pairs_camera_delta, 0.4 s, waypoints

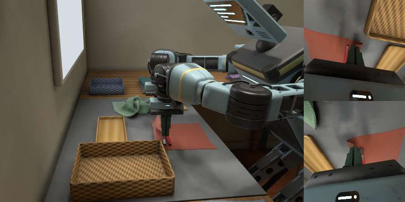R 25 42 1175, -3 95 31, 99 -1 11, 2. L 47 109 974, -2 95 31, -99 1 -10, 3. Base. Camera 472, 2 -95 -31

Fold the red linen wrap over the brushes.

R: position x=+26 y=+36 z=+15 rotation rx=+0.0 ry=+0.1 rz=-0.3 grip=-1 | L: position x=+26 y=+36 z=+15 rotation rx=+0.1 ry=+0.1 rz=-0.3 grip=+3 | base forward=+0 left=+0 turn_left=+0.0
